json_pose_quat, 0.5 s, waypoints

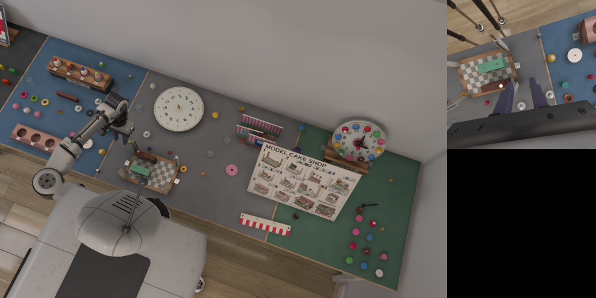R 529 296 167, -28 1 -96, 5 100 0, 31. Base. Camera 101 -257 1643, 34 9 -94, 34 -94 3
{"arm": {"position": [0.529, 0.296, 0.167], "rotation": [0.140, -0.022, -0.990, -0.004], "gripper": 0.031}, "base": [0.000, 0.000, 0.000]}

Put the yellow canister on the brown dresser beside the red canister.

{"arm": {"position": [0.573, 0.334, 0.167], "rotation": [0.158, -0.315, -0.934, -0.055]}}
